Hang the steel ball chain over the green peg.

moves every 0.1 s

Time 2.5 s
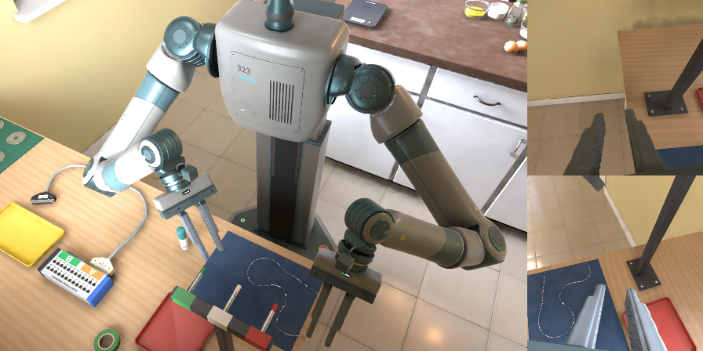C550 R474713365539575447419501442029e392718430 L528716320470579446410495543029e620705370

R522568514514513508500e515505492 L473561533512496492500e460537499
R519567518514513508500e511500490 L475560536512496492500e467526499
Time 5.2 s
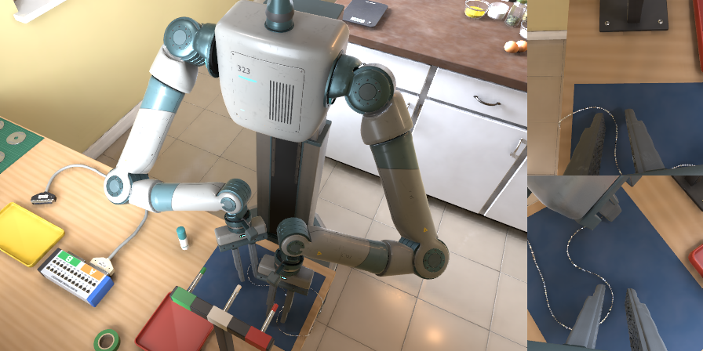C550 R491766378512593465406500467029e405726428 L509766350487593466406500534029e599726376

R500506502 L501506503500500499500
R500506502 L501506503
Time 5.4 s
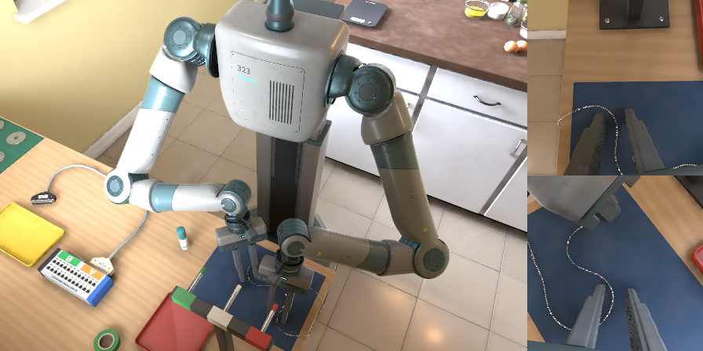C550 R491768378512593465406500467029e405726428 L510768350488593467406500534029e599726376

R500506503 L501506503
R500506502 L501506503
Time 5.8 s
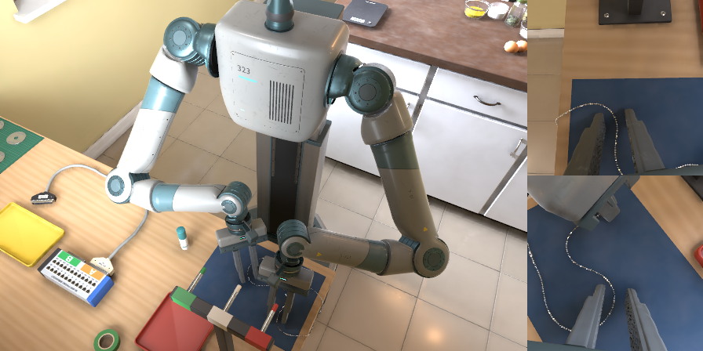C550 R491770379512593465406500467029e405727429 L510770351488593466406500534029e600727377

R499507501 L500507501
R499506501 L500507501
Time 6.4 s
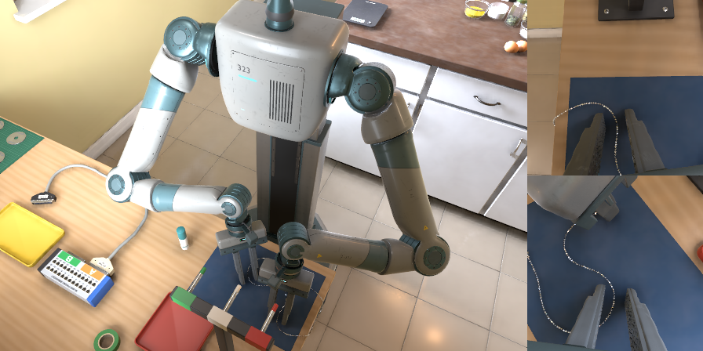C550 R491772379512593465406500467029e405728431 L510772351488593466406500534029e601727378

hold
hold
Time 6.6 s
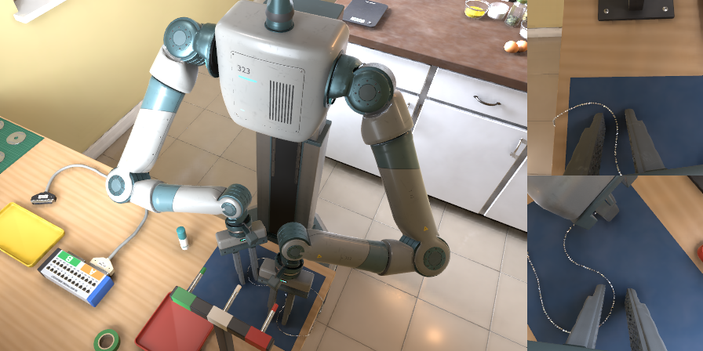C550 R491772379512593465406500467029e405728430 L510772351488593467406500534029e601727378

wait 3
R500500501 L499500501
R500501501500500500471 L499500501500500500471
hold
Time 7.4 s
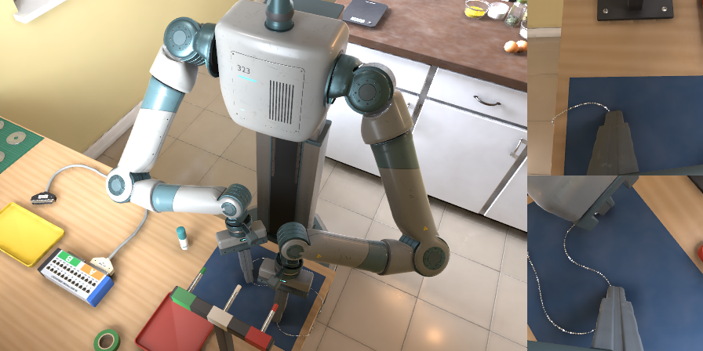C550 R491772379512593465406500467000e405728430 L510772351488594467406500534000e601727378

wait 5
R499492501500499500500 L500491501499501500500
R499481499 L499481501499502500500
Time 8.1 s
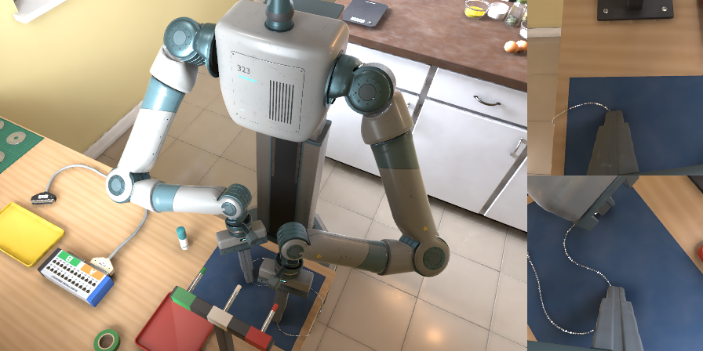C550 R491772379512593465406500467000e405728430 L510772351488593467406500534000e601727378

R496466496500496500500 L497466501499504500500
R494454491500494500500 L494455502499506500500
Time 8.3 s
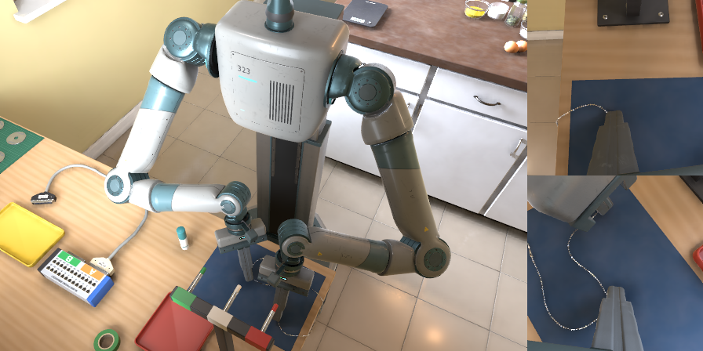C550 R490767378513593465406500465000e404726428 L510768351487593466407500536000e600726376

R489444487499492500500 L489444500499508500500e486477469
R486439483499491500500 L484438499499510501500e484462456
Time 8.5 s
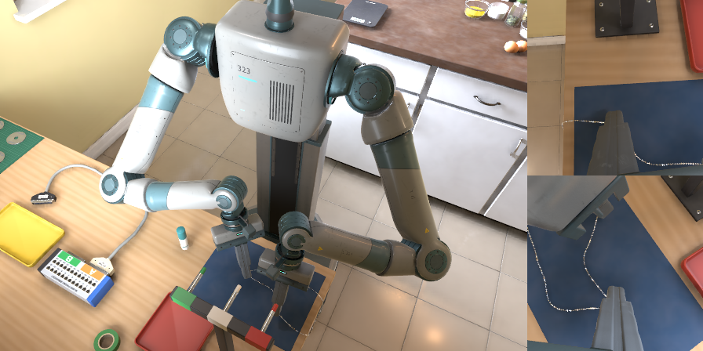C550 R489759376514593466408500461000e402721424 L508759351486593466408500540000e598723372

R484435481499491500500 L481435497499510500500e483445444
R483434480500491499500 L481434495499510500500e483432441
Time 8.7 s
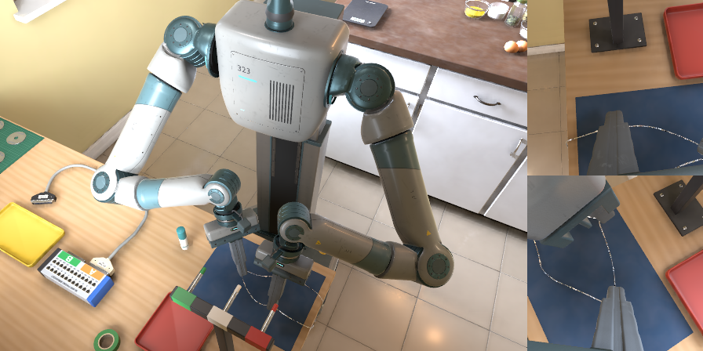C550 R486749373516593466410500457000e400715420 L505749350483593466411500545000e595715364

R482433480500491499500 L480433495500510500500e483424444
R482433481500491499500 L480432495500510500500e485418449
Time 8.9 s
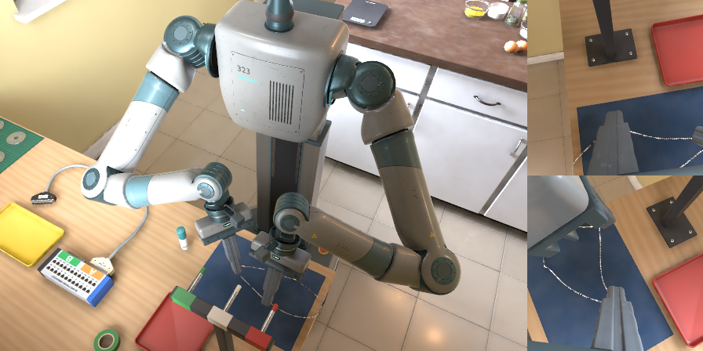C550 R483738369518592467412500452000e397708416 L502738349481592467413501550000e592704354

R484433481499491500500e480444477 L480432495500510501500e487413456
R485432482499491500500e478436478 L481432495500509501500e487418465
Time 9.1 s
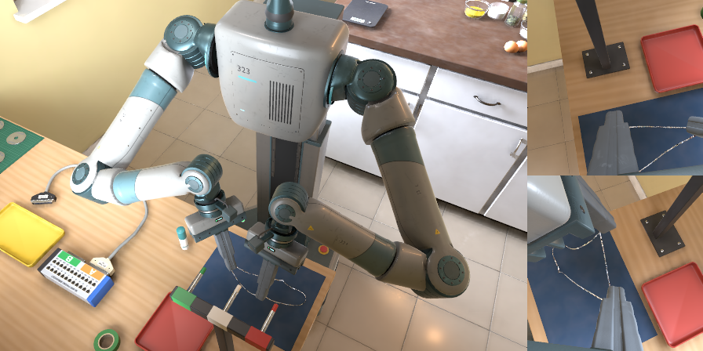C550 R481727366520592467415500448000e394700412 L499727348479592467417501555000e590690346

R486431483499491500500e481437481 L482431496500509501500e488422473
R488431484499492499500e486443484 L483430497500509500500e488428480
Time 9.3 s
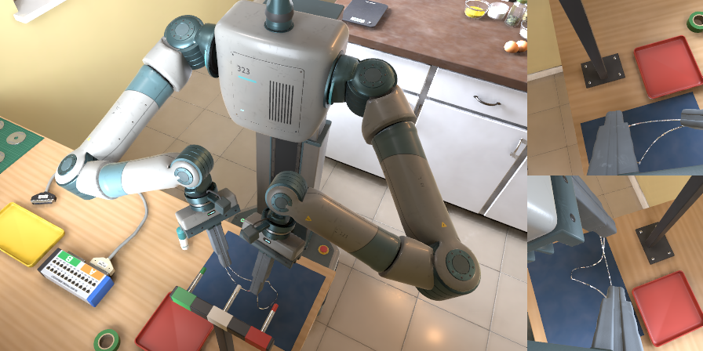C550 R478716363522592468418500443000e390689409 L496716347477592468419500559000e588677341

R490430485500492499500e491447486 L485429498500509500500e488437485
R491430486500492499500e489438488 L486429498500509501500e490444491
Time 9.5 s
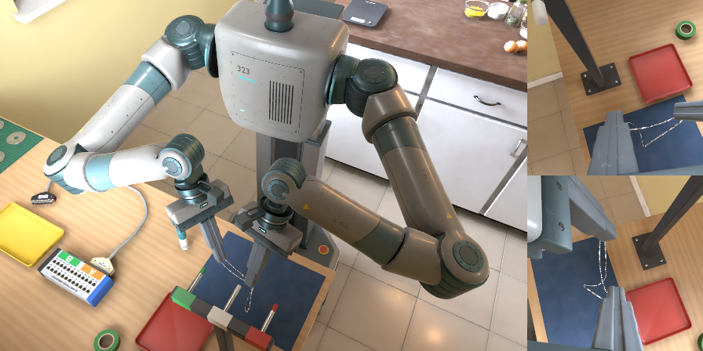C550 R476705360524592469420500440000e389680406 L493705346476592469422501563000e585666338

R493429488499492500500e491436490 L487429499499509501500e493440494
R494429490499492500500 L489429500499508501500
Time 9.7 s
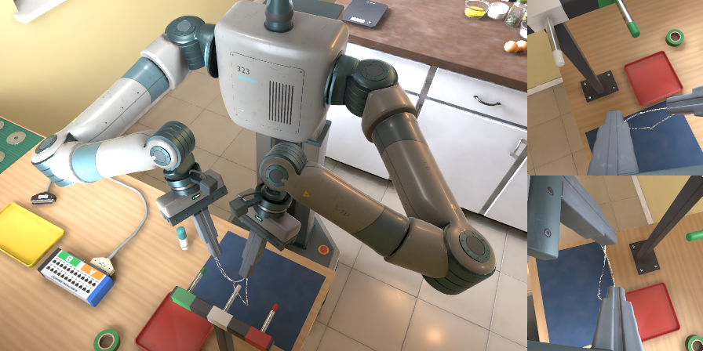C550 R475694358525592470423500436000e387669404 L491694346473592470426500567000e584657337

R496428492499494500500 L491428501499507500500
R497430494500495499500e501444495 L492429501500505500500e492451500
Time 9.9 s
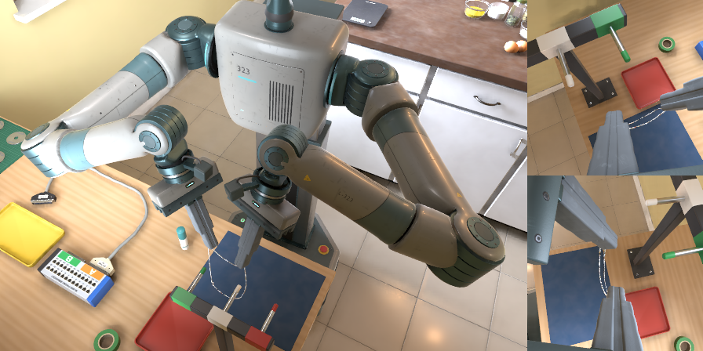C550 R474682356527592470426500433000e387660403 L490682346472591471429501570000e583647337

R498433496e500441498 L494433501500503500500e497445504
R498437497e501446500 L496437500e498446507
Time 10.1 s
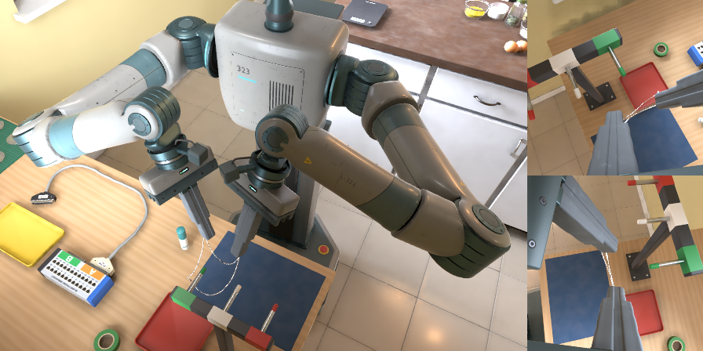C550 R474671355528592471427500431000e387650402 L488671346471592472430500572000e582638337

R499444499 L498444501e498456507
R500450501499500500500e504458502 L499450501e500461508
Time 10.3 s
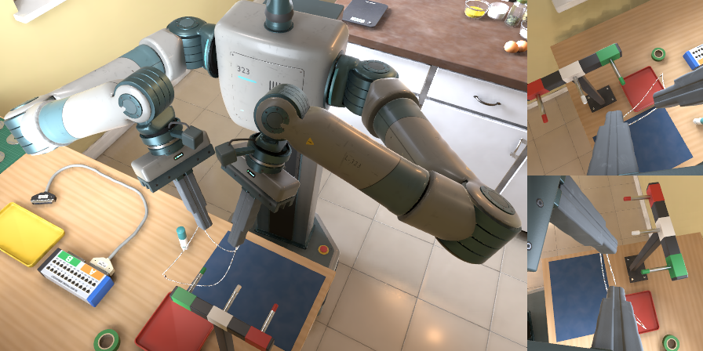C550 R473661354528592471428501431000e387642402 L488661345471591472430501572000e582630338

R500458501e501459506 L499458501e502463509
R500464501e501464506 L499464501e502469508
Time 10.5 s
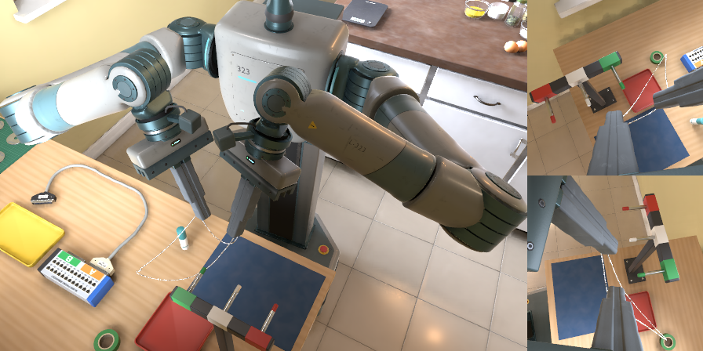C550 R474654354528592471428500431000e388635403 L488654345471591472430500572000e582623340

R500472501e502475504 L500472502e500479506
R500478501 L500478502e499487504
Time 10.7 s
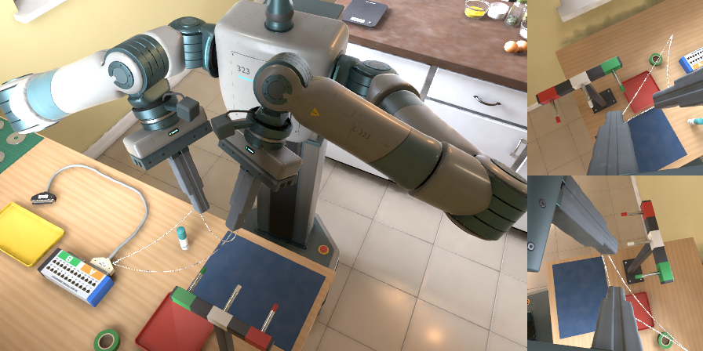C550 R474650354528592471427500431000e388629404 L488650345471591472430500572000e582619341

R500487501 L500487501
hold
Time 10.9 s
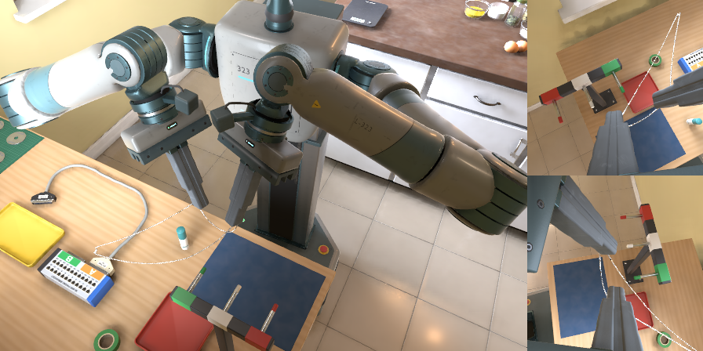C550 R474646354528592471427500431000e388627404 L488646345471591472430500572000e582617342

L500497501
hold
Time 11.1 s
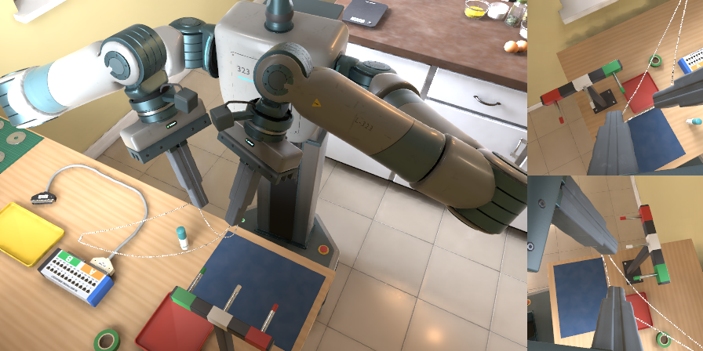C550 R474646354528592471427500431000e389627404 L488646345471591472430500572000e582617342

hold
hold
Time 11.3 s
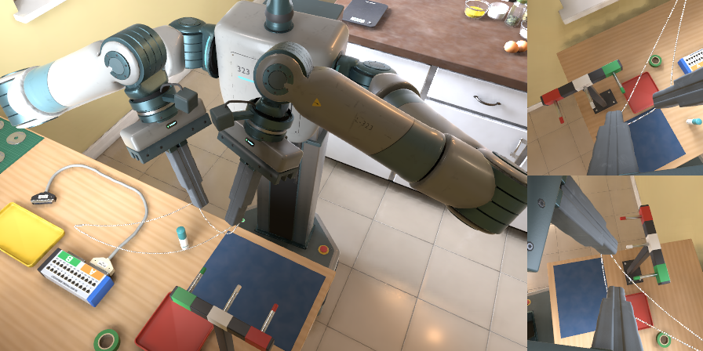C550 R474646354528592471427500431000e389627404 L488646345471591472430500572000e582616342

hold
hold
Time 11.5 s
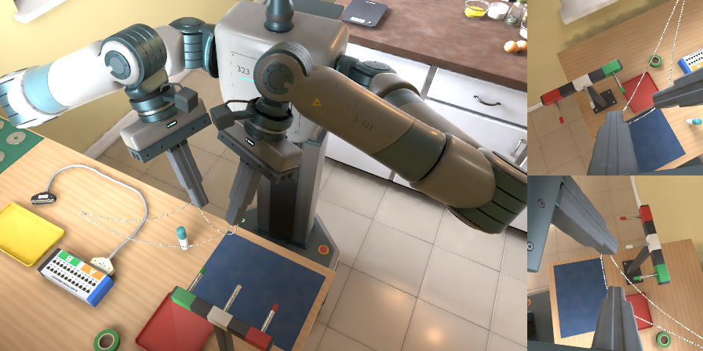C550 R474646354528591471427500431000e389627404 L488646345471591472430500572000e582616342

L500500502
hold
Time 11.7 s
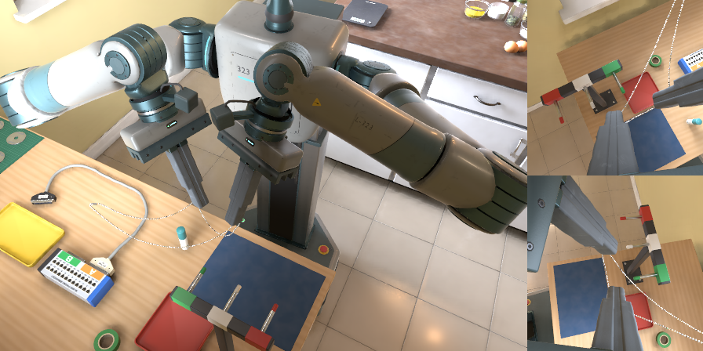C550 R474646354528591471427500431000e389627404 L488646345471591472430500572000e582616342

hold
hold
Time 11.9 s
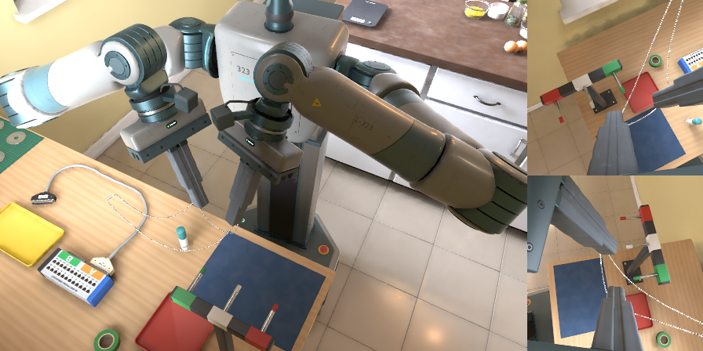C550 R474646354528591471427500431000e389627404 L488646345471591472430500572000e582617342

hold
hold
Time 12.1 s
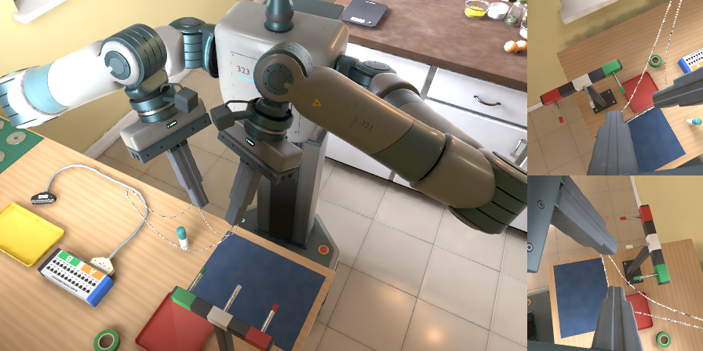C550 R474646354528591471427500431000e389627404 L488646345471591472430500572000e582617342

hold
hold
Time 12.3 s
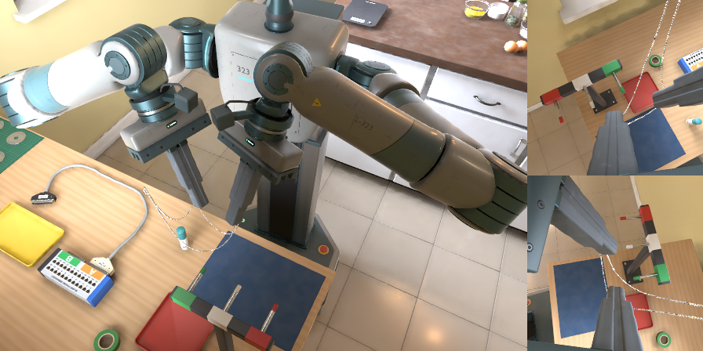C550 R474646354528591471427500431000e389627404 L488646345471591472430500572000e582617342

hold
hold
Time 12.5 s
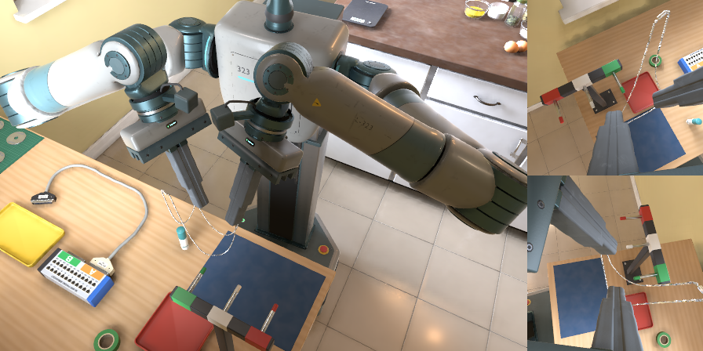C550 R474646354528591471427500431000e389627404 L488646345471591472430500572000e582617342

hold
hold
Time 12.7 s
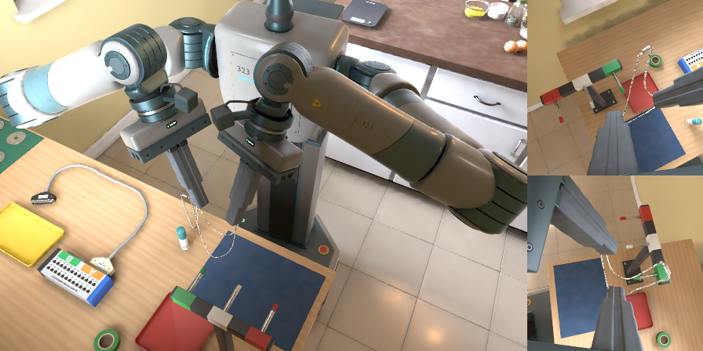C550 R474646354528591471427500431000e389627404 L488646345471591472430500572000e582617342

hold
hold
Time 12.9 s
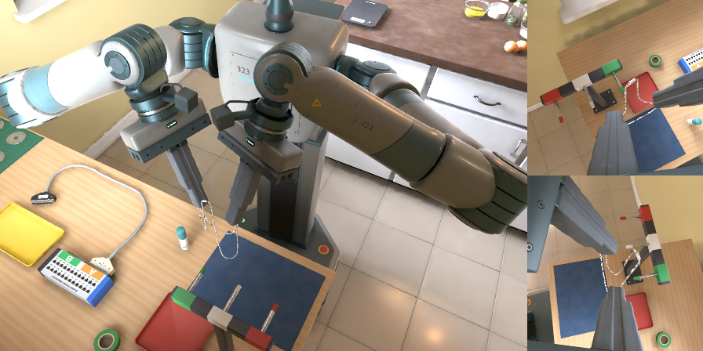C550 R474646354528591471427500431000e389627404 L488646345471591472430500572000e582617342

hold
hold
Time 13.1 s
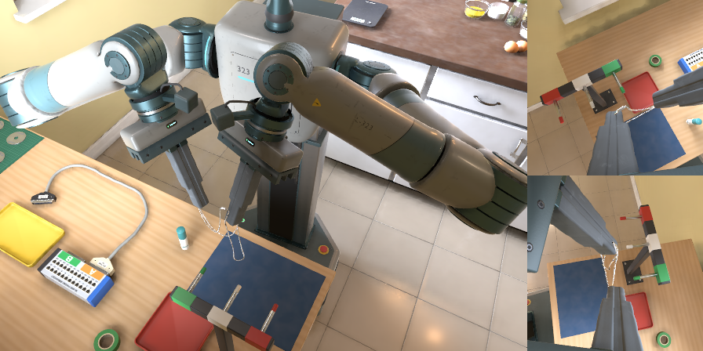C550 R474646354528591471427500431000e389627404 L488646345471591472430500572000e582617342

hold
hold
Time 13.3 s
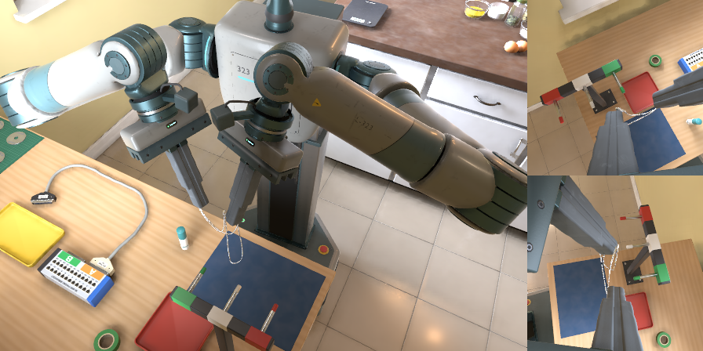C550 R474646354528591471427500431000e389627404 L488646345471591472430500572000e582617342

hold
hold
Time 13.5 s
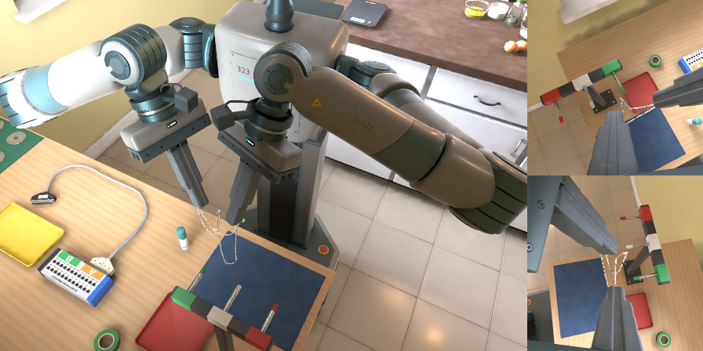C550 R474646354528591471427500431000e389627404 L488646345471591472430500572000e582617342

hold
hold
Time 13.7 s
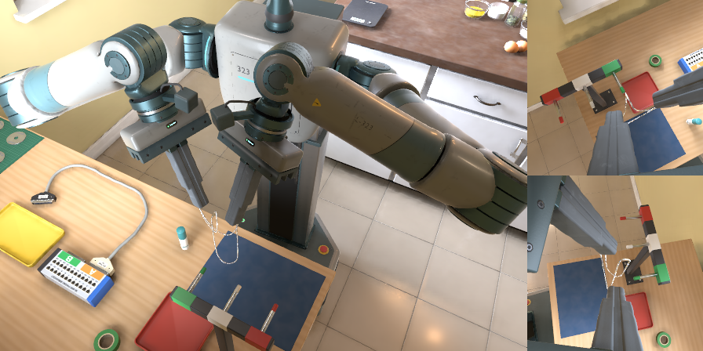C550 R474646354528591471427500431000e389627404 L488646345471591472430500572000e582617342

hold
hold
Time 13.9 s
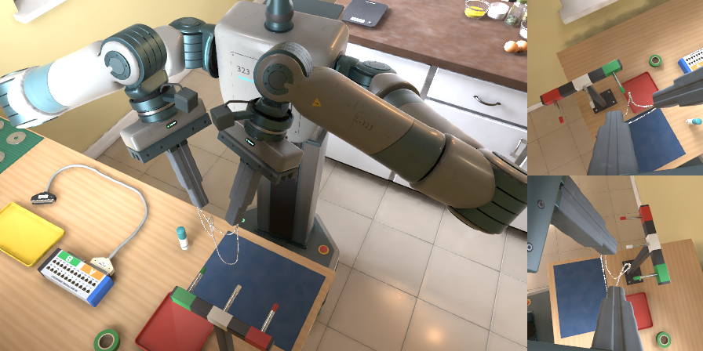C550 R474646354528591471427500431000e389627404 L488646345471591472430500572000e582617342

hold
hold
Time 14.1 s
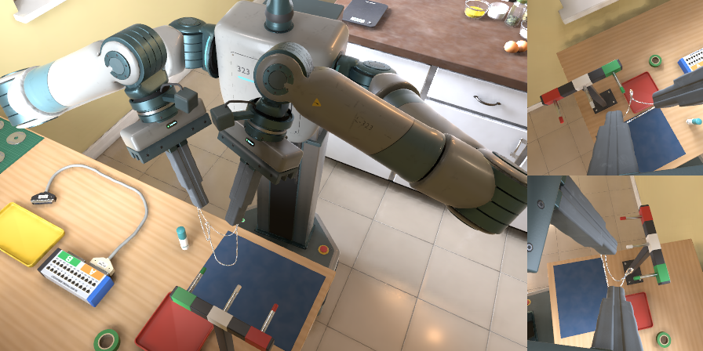C550 R474646354528591471427500431000e389627404 L488646345471591472430500572000e582617342

hold
hold
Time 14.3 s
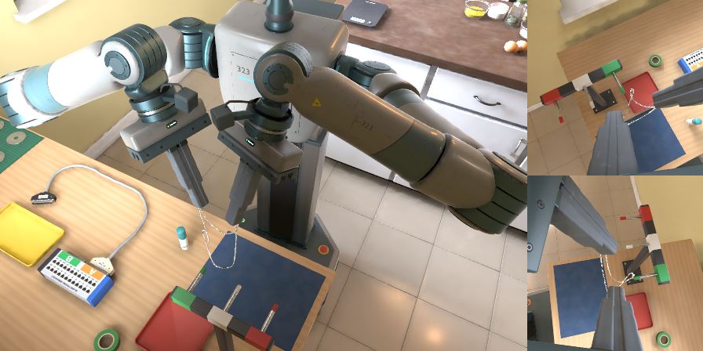C550 R474646354528591471427500431000e389627404 L488646345471591472430500572000e582617342

hold
hold
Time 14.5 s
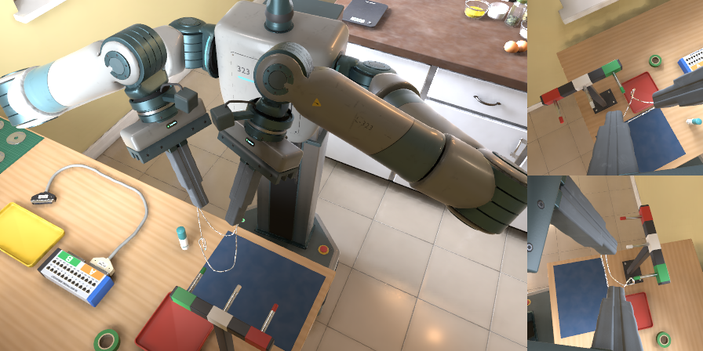C550 R474646354528591471427500431000e389627404 L488646345471591472430500572000e582617342

hold
hold
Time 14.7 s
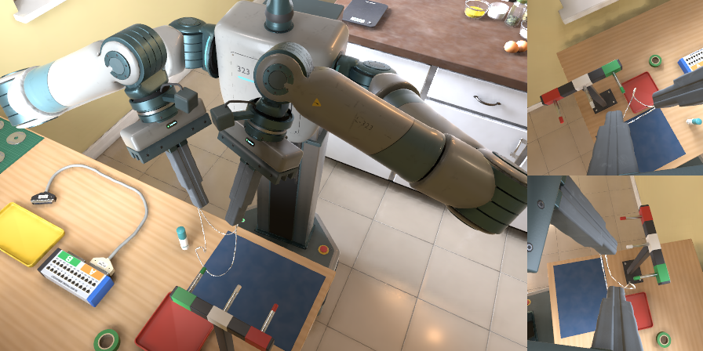C550 R474646354528591471427500431000e389627404 L488646345471591472430500572000e582617342

hold
hold
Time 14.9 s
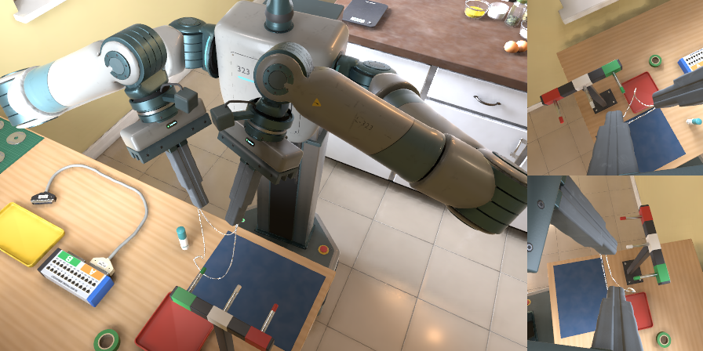C550 R474646354528591471427500431000e389627404 L488646345471591472430500572000e582617342

hold
hold
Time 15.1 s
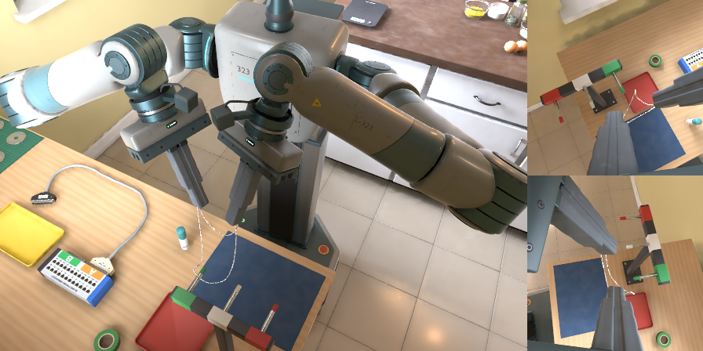C550 R474646354528591471427500431000e389627404 L488646345471591472430500572000e582617342

hold
hold
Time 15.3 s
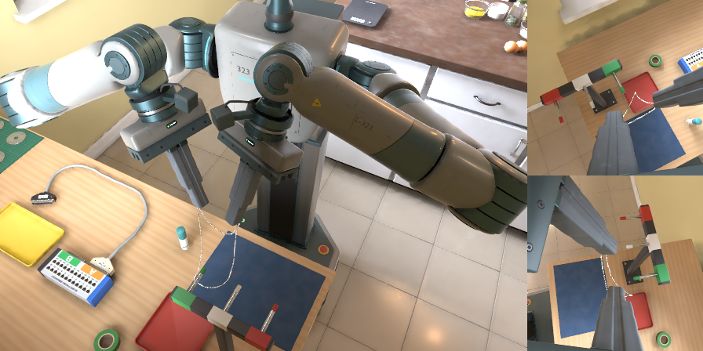C550 R474646354528591471427500431000e389627404 L488646345471591472430500572000e582617342

hold
hold
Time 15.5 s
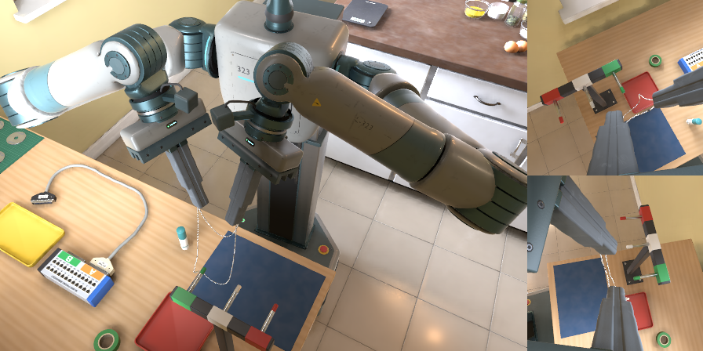C550 R474646354528591471427500431000e389627404 L488646345471591472430500572000e582617342

hold
hold
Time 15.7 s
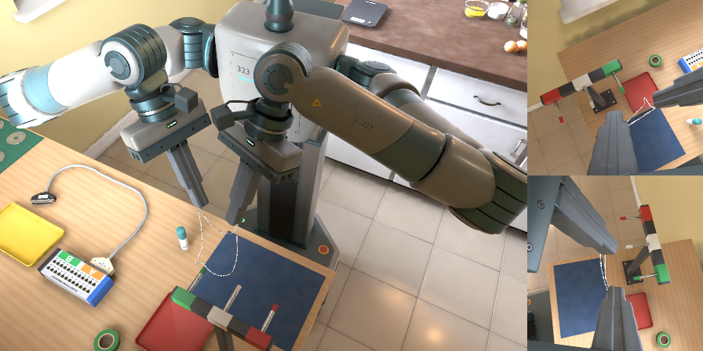C550 R474646354528591471427500431000e389627404 L488646345471591472430500572000e582617342

hold
hold
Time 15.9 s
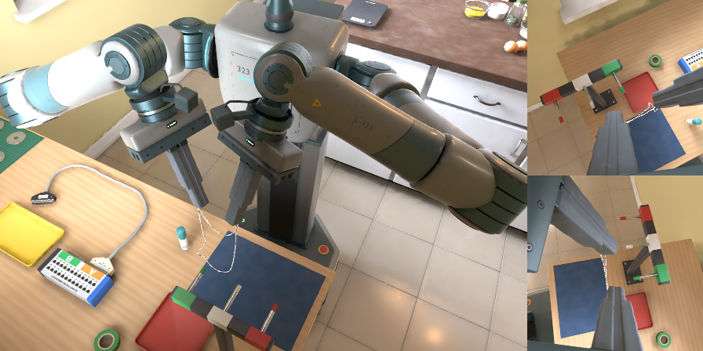C550 R474646354528591471427500431000e389627404 L488646345471591472430500572000e582617342

hold
hold
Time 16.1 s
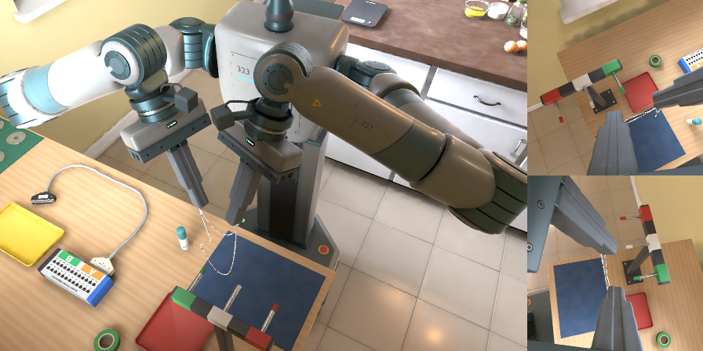C550 R474646354528591471427500431000e389627404 L488646345471591472430500572000e582617342

hold
hold
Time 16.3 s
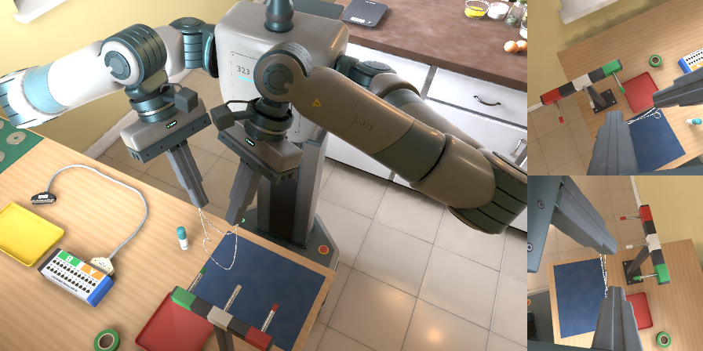C550 R474646354528591471427500431000e389627404 L488646345471591472430500572000e582617342

hold
hold
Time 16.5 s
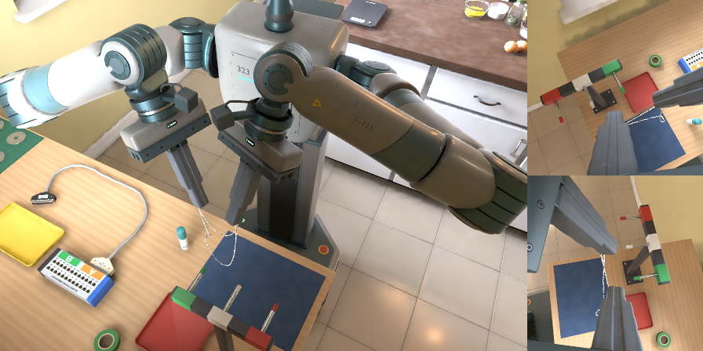C550 R474646354528591471427500431000e389627404 L488646345471591472430500572000e582617342

hold
hold
